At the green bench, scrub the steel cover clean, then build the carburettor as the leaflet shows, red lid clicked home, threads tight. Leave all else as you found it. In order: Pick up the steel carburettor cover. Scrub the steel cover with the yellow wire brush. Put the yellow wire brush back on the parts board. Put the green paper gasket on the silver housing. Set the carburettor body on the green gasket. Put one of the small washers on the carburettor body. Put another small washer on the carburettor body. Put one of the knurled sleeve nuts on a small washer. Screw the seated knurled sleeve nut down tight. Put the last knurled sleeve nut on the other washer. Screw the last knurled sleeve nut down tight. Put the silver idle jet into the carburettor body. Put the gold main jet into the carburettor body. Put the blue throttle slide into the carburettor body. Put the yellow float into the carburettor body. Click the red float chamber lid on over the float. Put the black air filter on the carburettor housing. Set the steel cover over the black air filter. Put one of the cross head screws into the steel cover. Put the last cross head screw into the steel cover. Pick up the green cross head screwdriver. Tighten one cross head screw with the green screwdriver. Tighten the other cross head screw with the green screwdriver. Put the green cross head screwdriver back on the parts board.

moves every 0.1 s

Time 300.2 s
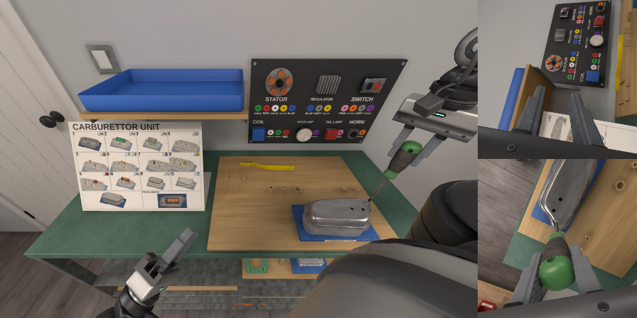C540 R593562326500600500431500572032e619520260 L475593301560470574500593537030e393564232 E467540

R500509500500490500500
R500507500500522500500
R500503500500546500500e499495499
R500502500500558500500
R500502500500560500500
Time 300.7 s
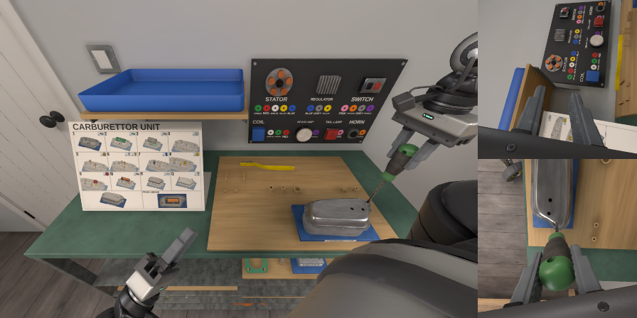C540 R593564326500600501484499599032e619518259 L475593301560470574500593537030e393564232 E467540

R500502500500561500500e498491499
R500502500500561500500
R500502500500561500500
R500502500500560500500e498491499
R500502500500560500500e499497500
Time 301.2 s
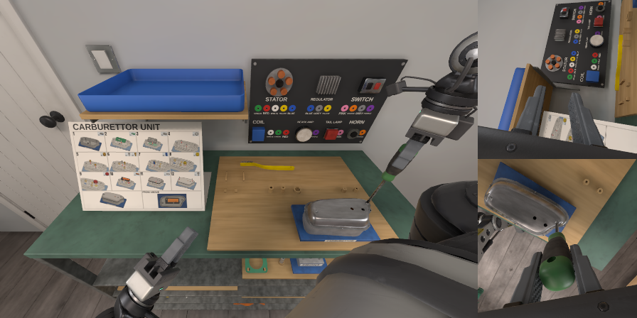C540 R594564326501600501580499560032e618513258 L475593301560470574500593537030e393564232 E467540

R500502500500561500500
R500502500500561500500e498492500
R500502500500561500500
R501502500500561500500
R501502500500561500500
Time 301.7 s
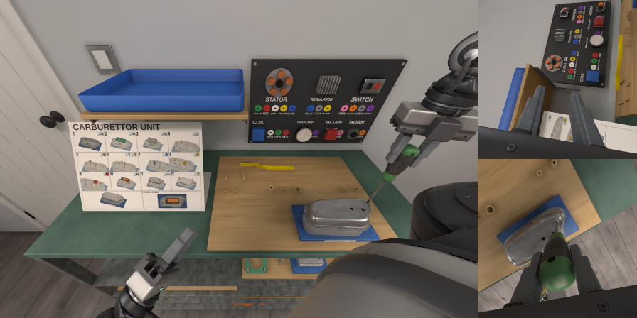C540 R594564326501600500590500457032e617508258 L475593301560470574500593537030e393564232 E467540

R500502500499561500500e496488501
R500502500499560500500
R500502500500560500500
R500502500500561500500e494486500
R500502500499561500500
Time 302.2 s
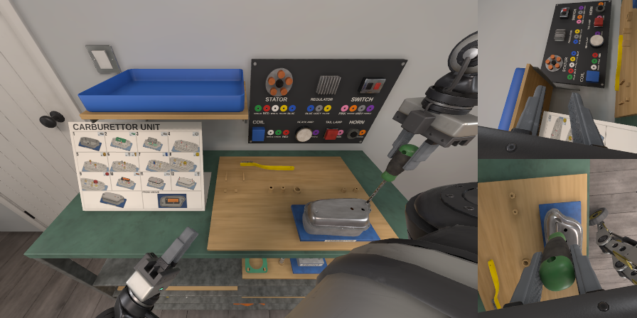C540 R594564326500600500504500400032e614501258 L475593301560470574500593537030e393564232 E467540

R500502500499561500500
R500502500500561500500
R500502500500556500500e491484502
R500502500499536500500
R500502501499515500500
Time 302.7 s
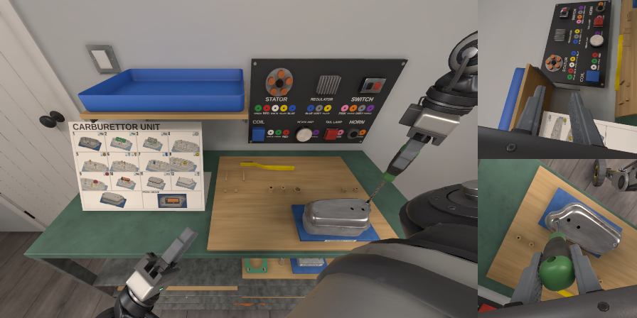C540 R594564326499600500427499431032e610493258 L475593301560470574500593537030e393564232 E467540

R500502500
hold
R500501500
R500497500
R500492500500496500500
R500491500500476500500
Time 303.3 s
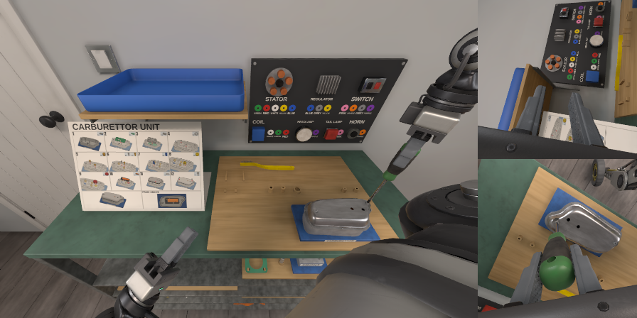C540 R593563326499600499427499432032e610492258 L475593301560470574500593537030e393564232 E467540

R500495500500454500500e509516498
R500499500500443500500e511521500
R500500500500441500500
R500500500500441500500
R500500500500441500500
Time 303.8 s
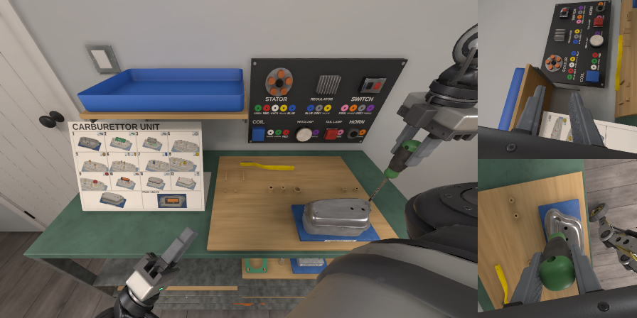C540 R594561326500600499516499401032e614501258 L475593301560470574500593537030e393564232 E467540

R500501500500441500500e507517501
R500501500500440500500
R499500500500440500500
R500499500500440500500e505515501
R500500500500440500500
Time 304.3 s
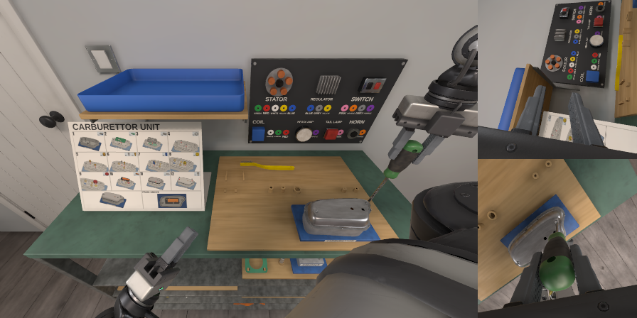C540 R594561326501600500595499468032e617509258 L475593301560470574500593537030e393564232 E467540

R500501500500441500500
R500500500500441500500e503512501
R500499500500440500500
R500500500500440500500
R500500500500441500500e503513501
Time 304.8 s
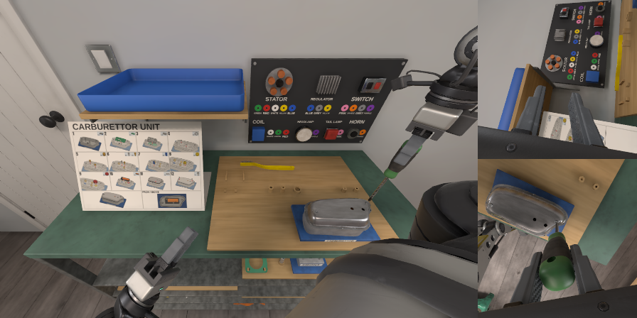C540 R594561326501600501572499569032e619515259 L475593301560470574500593537030e393564232 E467540

R500500500499441500500
R500500500499440500500
R499500500500440500500
R499500500500440500500
R500500500500440500500e500500500
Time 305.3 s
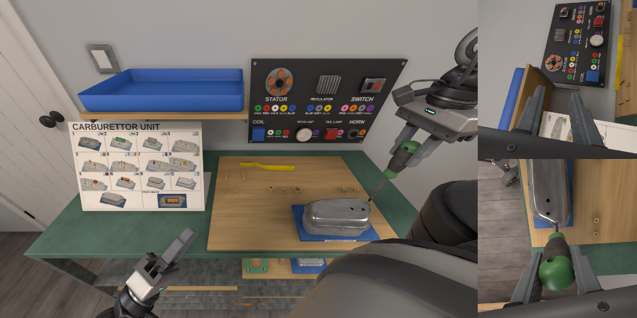C540 R593561326500600501472499596032e619520260 L475593301560470574500593537030e393564232 E467540

R500501500500445500500
R500505500500465500500
R500509500500490500500
R500507500500521500500
R500503500500546500500
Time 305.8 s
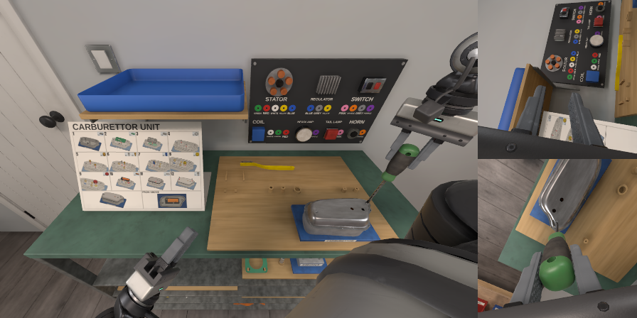C540 R593564326500600501437499578032e619519259 L475593301560470574500593537030e393564232 E467540

R500502500500558500500e499493497
R500502500500560500500
R500502500500561500500
R500502500500561500500e498490498
R500502500500561500500
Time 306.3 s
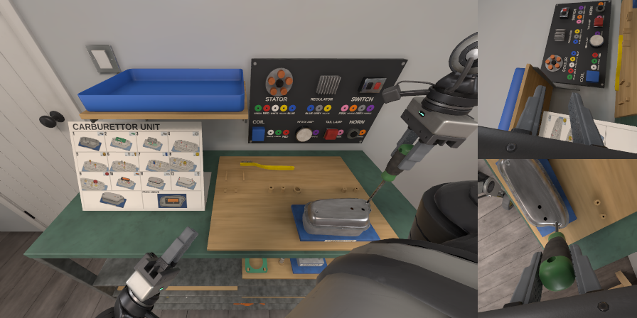C540 R593564326501600501537499593032e619514259 L475593301560470574500593537030e393564232 E467540

R501502500500561500500e499495499
R501502500500561500500
R500502500500560500500e498493500
R500502500500560500500
R500502500500561500500
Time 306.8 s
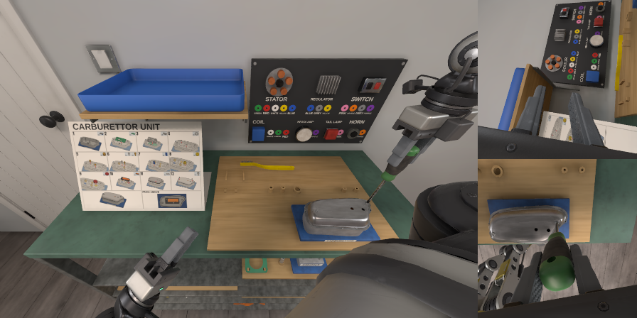C540 R593564326501600500599499511032e617510258 L475593301560470574500593537030e393564232 E467540

R500502500500561500500e496487500
R500502500500561500500
R500502500500561500500e496488500
R500502501500561500500
R500502501500561500500
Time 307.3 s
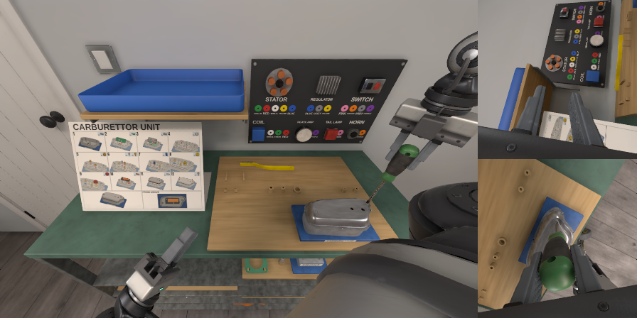C540 R593564326501600500564500423032e615503258 L475593301560470574500593537030e393564232 E467540

R500502500500561500500e493485501
R500502500500560500500
R501502500500560500500
R501502500500561500500e491483502
R500502500500557500500
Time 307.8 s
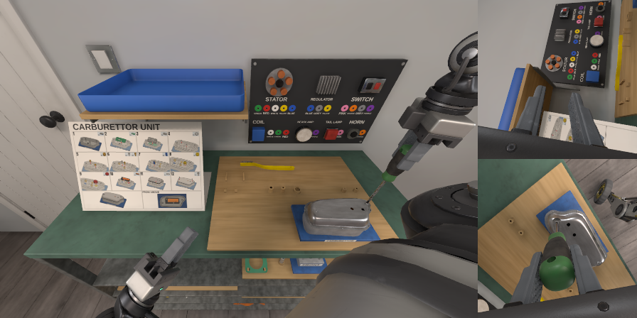C540 R594564326500600500452500412032e611495258 L475593301560470574500593537030e393564232 E467540

R500502501499537500500
hold
hold
hold
R500496499
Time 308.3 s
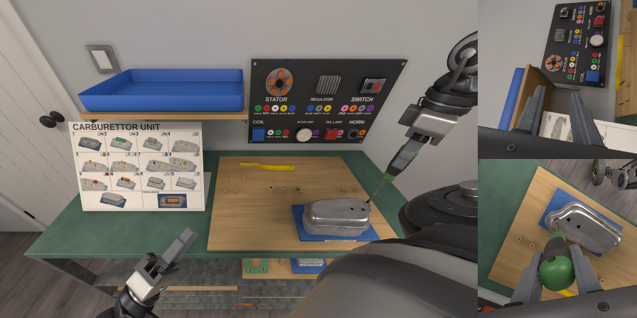C540 R594564326499600499427499432032e609492258 L475593301560470574500593537030e393564232 E467540

R500492500500497500500
R500492500500477500500
R500496500500454500500e509516499
R500499500500443500500e511521499
R500500500500441500500
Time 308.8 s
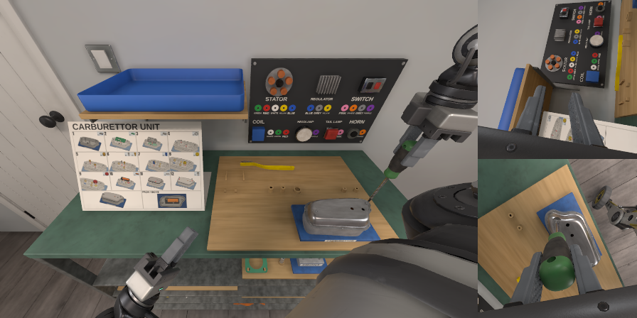C540 R593561326500600499483499401032e612497257 L475593301560470574500593537030e393564232 E467540

R500500500500440500500
R500500500500440500500
R500500500500441500500e508518501
R500500500500441500500
R500500500500440500500
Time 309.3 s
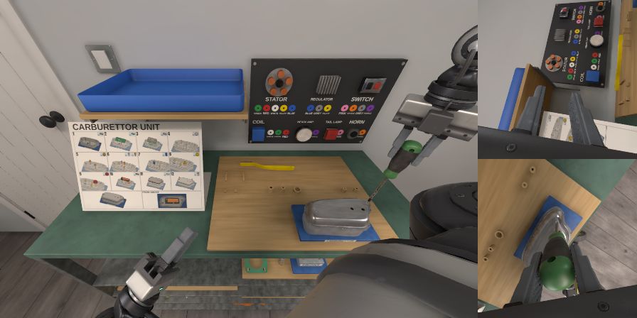C540 R594562326501600499580499439032e616506258 L475593301560470574500593537030e393564232 E467540

R500500500500440500500
R500500500500441500500e505515501
R500500500500441500500
R500500500500440500500
R500500500500440500500e503513501
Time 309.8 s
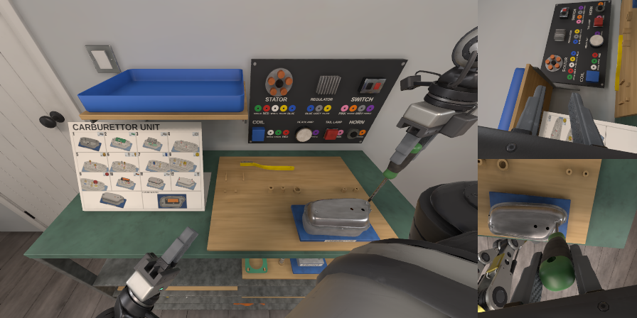C540 R594562326501600501591499542032e618512259 L475593301560470574500593537030e393564232 E467540

R500500500500440500500
R500500500500441500500
R500500500500441500500e502511502
R499500500500440500500
R500500500499440500500
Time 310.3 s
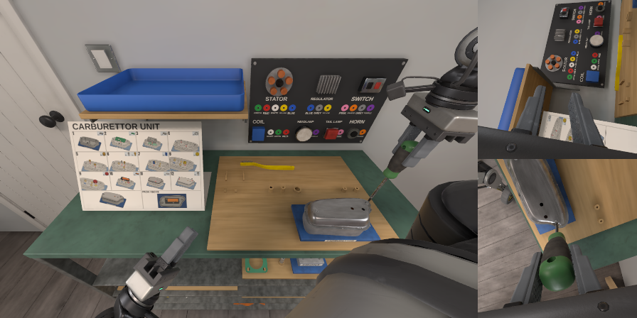C540 R593561326500600501505499600032e619518259 L475593301560470574500593537030e393564232 E467540

R500500500499440500500e502510503
R500500500500441500500e500502502
R500501500500445500500
R500505500500464500500
R500508500500490500500
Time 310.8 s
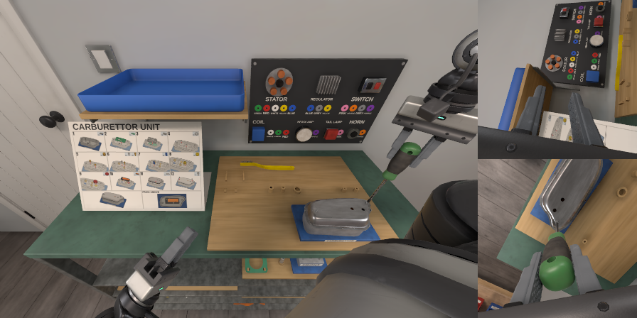C540 R594563326500600501429499570032e620520260 L475593301560470574500593537030e393564232 E467540

R500507500500522500500
R500503500500546500500
R500502500500557500500
R500502500500560500500
R500502500500561500500e498490498
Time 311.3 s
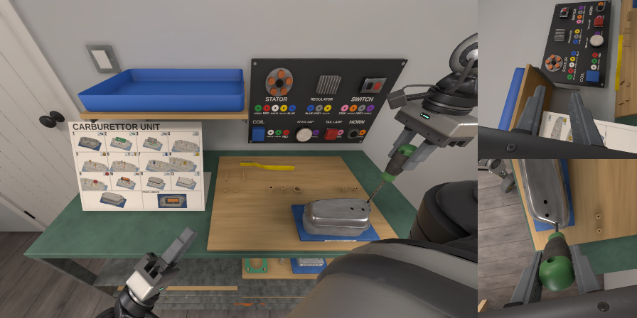C540 R594564326500600501495499600032e619516259 L475593301560470574500593537030e393564232 E467540

R500502500500561500500
R500502500500560500500e499495499
R500502500500560500500
R500502500500561500500e498493500
R500502500500561500500
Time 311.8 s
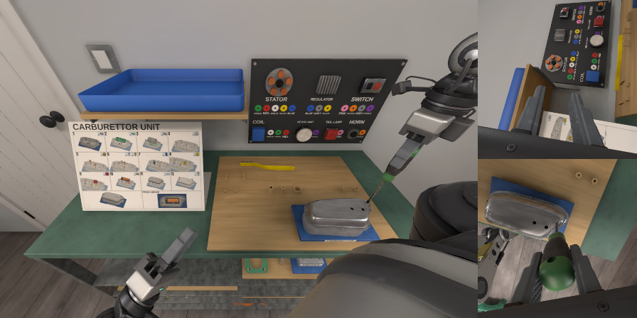C540 R594564326501600501586499551032e618512258 L475593301560470574500593537030e393564232 E467540

R500502500500561500500
R500502501500561500500e497489500
R500502501500561500500
R500502501500560500500
R500502500500560500500e495487500
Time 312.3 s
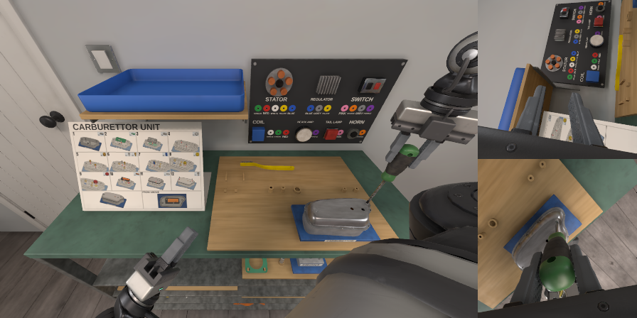C540 R594564326500600500579499439032e616505258 L475593301560470574500593537030e393564232 E467540

R500502500500561500500
R500502500500561500500
R500502500500561500500e493484501
R500502500499560500500
R500502501499560500500
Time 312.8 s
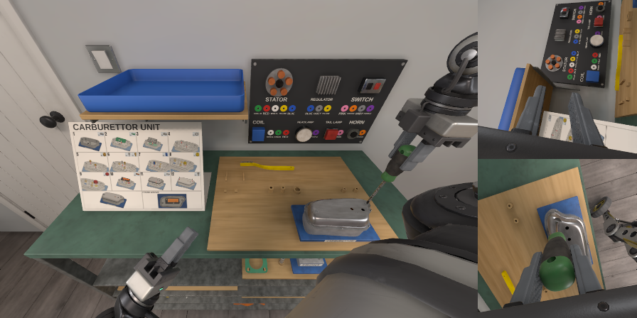C540 R593564326500600500483500401032e612498258 L475593301560470574500593537030e393564232 E467540

R500502500500561500500e490483502
R500501500500557500500
R500496500500536500500
R500492500499511500500
R500492500499481500500e506509498
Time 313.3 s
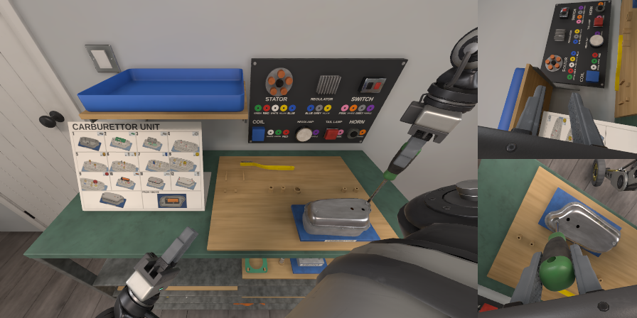C540 R593562326499600499430499429032e608490258 L475593301560470574500593537030e393564232 E467540

R500496500500458500500e512521498
R500499501500447500500e513523499
R500500500500445500500
R500500500500445500500
R500500500500445500500
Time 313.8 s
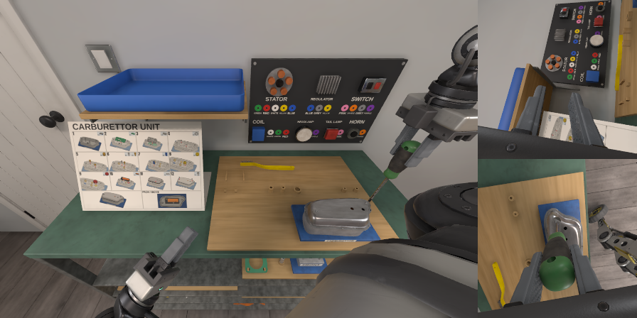C540 R593562326500600499509499400032e614500258 L475593301560470574500593537030e393564232 E467540

R500500500500445500500e507516501
R500500500500445500500
R500500500500445500500
R500500500500445500500
R500500500500445500500e505515501
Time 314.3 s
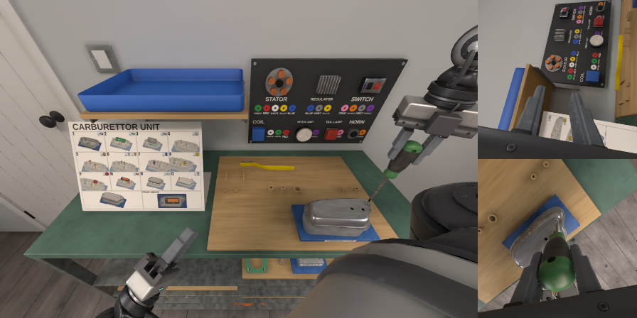C540 R594562326501600500589499454032e616507258 L475593301560470574500593537030e393564232 E467540

R500500500500445500500
R500500500500445500500
R500500500500445500500
R500500500500445500500e503513502
R500501500500449500500
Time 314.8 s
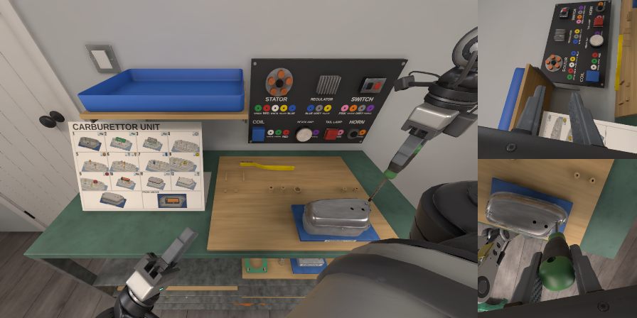C540 R594562326501600501581499558032e618514259 L475593301560470574500593537030e393564232 E467540

R500506500500468500500
R500509500500488500500
R500506500
R500502500500500500500
hold
hold
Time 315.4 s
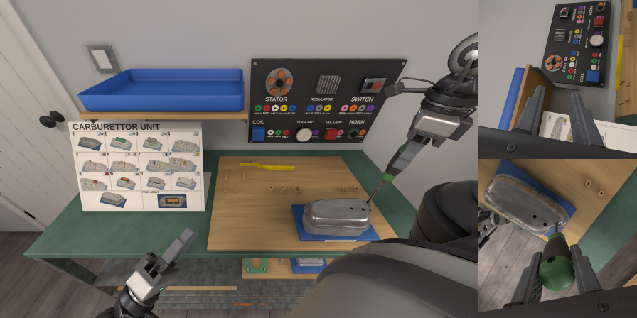C540 R593564326501600501569499573032e619516259 L475593301560470574500593537030e393564232 E467540

R500502500500516500500
R501502500500533500500
R501502500500540500500e499496500
R501502500500541500500
R500502500500541500500
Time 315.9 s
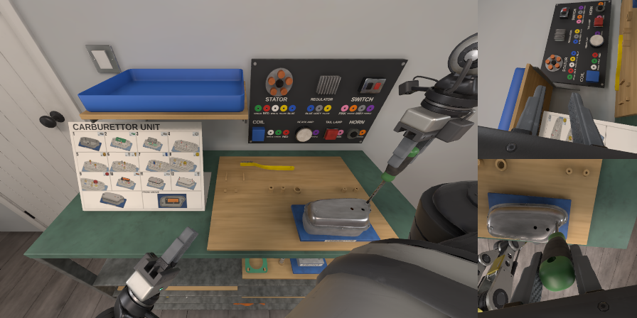C540 R594564326501600501595499531032e618514259 L475593301560470574500593537030e393564232 E467540

R500502500500542500500
R500503501500542500500
R500503501500540500500e498493501
R501503501500532500500
R501503500500522500500
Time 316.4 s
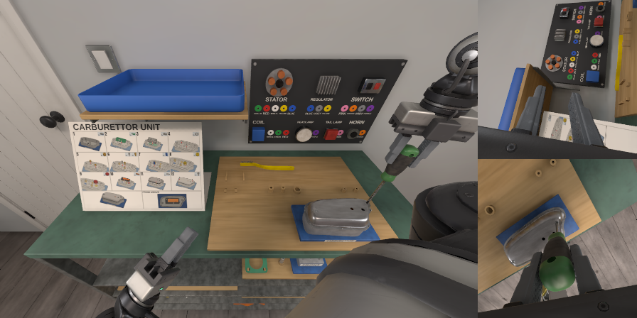C540 R594564326501600500593499463032e617510259 L475593301560470574500593537030e393564232 E467540

R501503500500517500500
R500503500500516500500
R500503500500516500500
R500503500500516500500
R501503501500516500500
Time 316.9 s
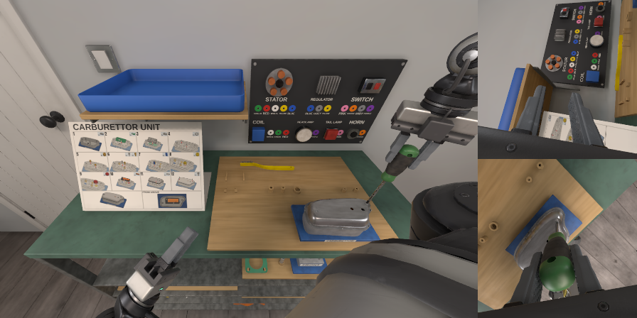C540 R594564326501600500583500444032e617508258 L475593301560470574500593537030e393564232 E467540

R500500501500495500500
hold
R500500500
hold
hold
